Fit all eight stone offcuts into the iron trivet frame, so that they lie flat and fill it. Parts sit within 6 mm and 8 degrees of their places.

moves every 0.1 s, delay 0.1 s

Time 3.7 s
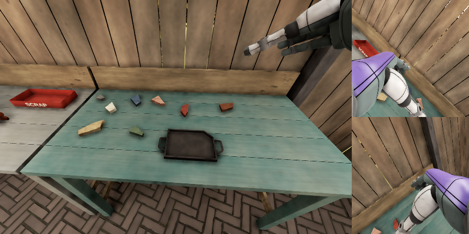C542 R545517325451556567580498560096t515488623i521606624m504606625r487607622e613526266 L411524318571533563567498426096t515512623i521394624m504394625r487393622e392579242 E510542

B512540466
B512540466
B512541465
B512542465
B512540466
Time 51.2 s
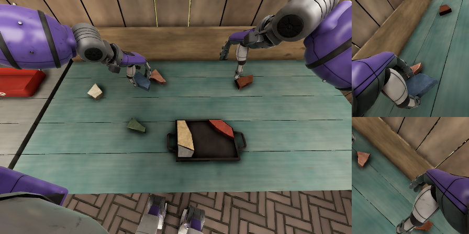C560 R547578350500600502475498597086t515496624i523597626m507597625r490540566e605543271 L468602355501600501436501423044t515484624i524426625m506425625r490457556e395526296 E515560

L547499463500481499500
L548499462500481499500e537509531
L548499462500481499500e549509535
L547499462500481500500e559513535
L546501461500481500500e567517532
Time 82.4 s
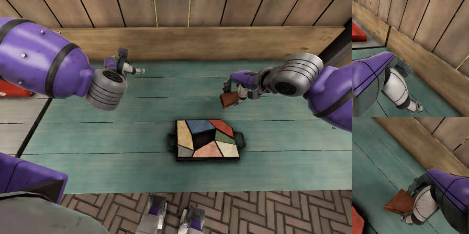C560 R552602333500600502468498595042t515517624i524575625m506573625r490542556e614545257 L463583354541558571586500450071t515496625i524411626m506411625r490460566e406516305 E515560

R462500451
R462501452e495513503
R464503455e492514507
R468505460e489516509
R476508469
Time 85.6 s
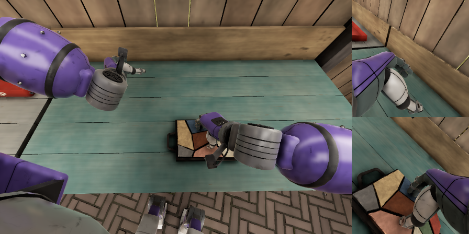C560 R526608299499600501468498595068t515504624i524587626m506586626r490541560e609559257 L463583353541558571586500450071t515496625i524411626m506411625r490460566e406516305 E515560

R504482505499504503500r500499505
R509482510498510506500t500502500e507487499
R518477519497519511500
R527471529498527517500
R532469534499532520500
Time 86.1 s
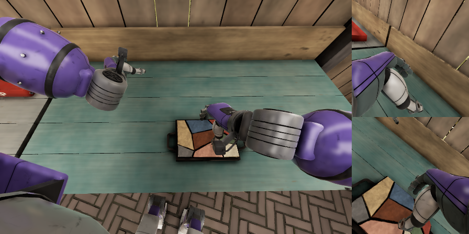C560 R530599303491600500482499598070t514504624i524589625m506589625r490540565e612554256 L463583353541558571586500450071t515496625i524411626m506411625r490460566e406516305 E515560

R533469534501534521500
R533470534504534521500
R532472532507534520500e507495487
R532472532510535519500
R530471532512534518500
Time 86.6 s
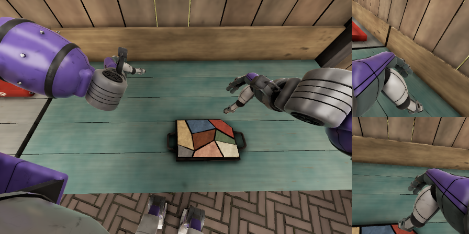C560 R547582323458588522546499589070t514504624i524589625m506589625r490540566e618550247 L463583353541558571586500450071t515496625i524411626m506411625r490460566e405516305 E515560

R529473532514534517500
R528473531515534515500
R524475528515531512500e489510516
R521478525514527509500e488509518
R514485518511519505500e490508515
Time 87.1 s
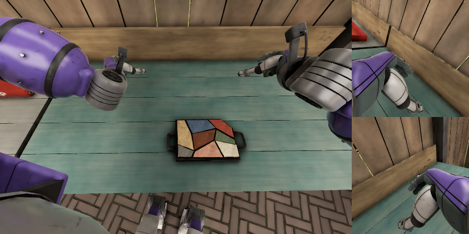C560 R560568339460567562584500554070t514504624i524589625m506589625r490540566e615554250 L463583353541558571586500450071t515496625i524411626m506411625r490460566e406516305 E515560

R508492511507512503500
R504496505504506501500
R501498502
hold
hold
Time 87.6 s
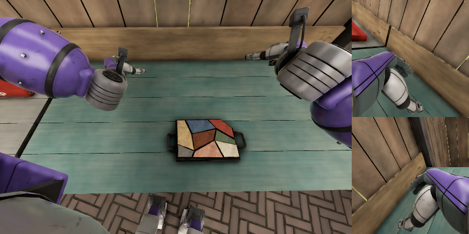C560 R564563345471557577593500536070t514504624i524589625m506589625r490540566e612556255 L463583353541558571586500450071t515496625i524411626m506411625r490460566e406516305 E515560

hold
hold
hold
hold
hold
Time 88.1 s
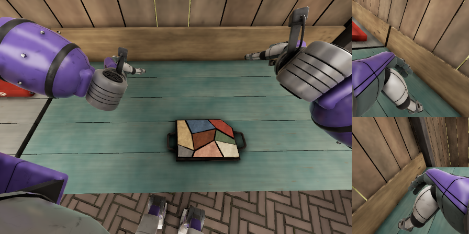C560 R564563345471557577593500536070t514504624i524589625m506589625r490540566e612556255 L463583353541558571586500450071t515496625i524411626m506411625r490460566e406516305 E515560

hold
hold
hold
hold
hold
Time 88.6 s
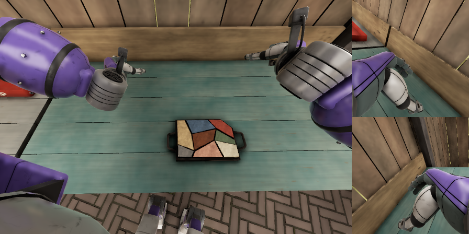C560 R564563345471557577593500536070t514504624i524589625m506589625r490540566e612556255 L463583353541558571586500450071t515496625i524411626m506411625r490460566e406516305 E515560

done
